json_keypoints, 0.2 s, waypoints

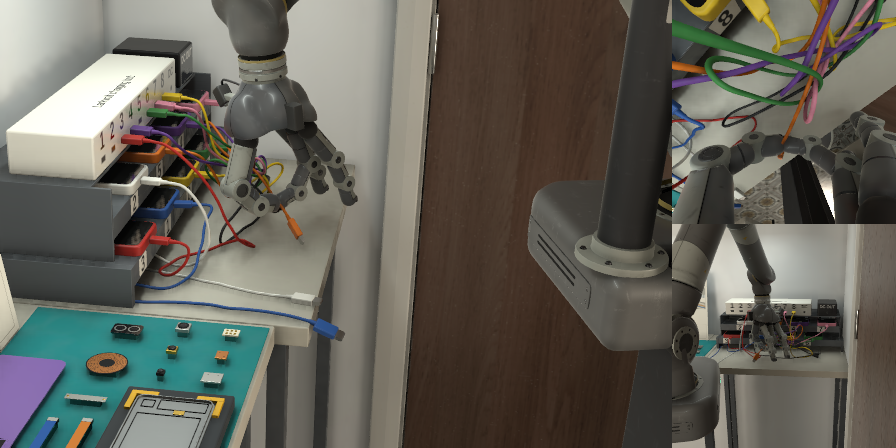R 320 450 894, 0 -12 -99, 51 -86 10, 0, tips 0 -11 157, 30 94 176, 0 6 159, -30 94 176. Base. Camera -944 607 1415, 90 -17 -39, -17 -99 4
{"arm": {"points": [320.5, 464.4, 1013.4, 315.1, 458.6, 893.2, 325.2, 441.5, 895.3], "thumb": [0.0, -10.8, 156.8], "index": [30.3, 94.4, 176.0], "middle": [0.0, 6.2, 159.2], "ring": [-30.3, 94.3, 176.3]}, "base": [0.0, 0.0, 0.000]}

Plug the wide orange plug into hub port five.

{"arm": {"points": [306.2, 463.9, 1006.8, 305.8, 454.7, 886.7, 320.5, 440.6, 889.5], "thumb": [0.0, 1.9, 148.9], "index": [30.3, 94.5, 175.7], "middle": [0.0, -15.2, 144.1], "ring": [-30.3, 94.2, 176.3]}, "base": [0.0, 0.3, 0.000]}
